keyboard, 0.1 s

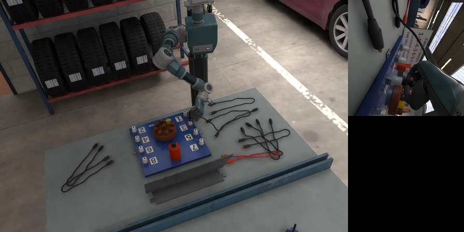R -28 1230 1286, -82 41 -40, 36 -16 -92, 2, tips 14 36 105, 18 62 108, 6 46 63, -10 44 55, -22 42 51. Base. Camera 1283, -6 68 73, 100 9 0

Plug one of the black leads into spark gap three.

> r2 s1 x2
